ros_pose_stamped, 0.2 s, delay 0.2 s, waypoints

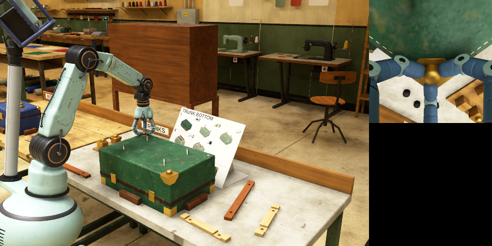R 454 -4 169, 0 -1 -100, -25 97 0, 18, tips 0 -16 130, 17 9 130, -14 8 130. Base. Camera -691 -1265 774, 72 63 -31, 66 -75 -1
pose: {position: {x: 0.4543, y: -0.0044, z: 0.1693}, orientation: {x: 0.125, y: -0.992, z: 0.002, w: 0.001}}
gripper: {position: 0.0183}
thumb: {thumb_x: 0.0000, thumb_y: -0.0161, thumb_z: 0.1302}
index: {index_x: 0.0166, index_y: 0.0091, index_z: 0.1302}
middle: {middle_x: -0.0141, middle_y: 0.0083, middle_z: 0.1301}
base: {forward: 0.0000, left: 0.0000, turn_left: 0.000}

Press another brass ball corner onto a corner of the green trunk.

pose: {position: {x: 0.4551, y: -0.0040, z: 0.1740}, orientation: {x: 0.120, y: -0.993, z: -0.001, w: 0.004}}
gripper: {position: 0.0030}
thumb: {thumb_x: 0.0000, thumb_y: -0.0050, thumb_z: 0.1237}
index: {index_x: 0.0004, index_y: -0.0002, index_z: 0.1198}
middle: {middle_x: 0.0012, middle_y: -0.0010, middle_z: 0.1196}
base: {forward: -0.0001, left: 0.0002, turn_left: 0.000}
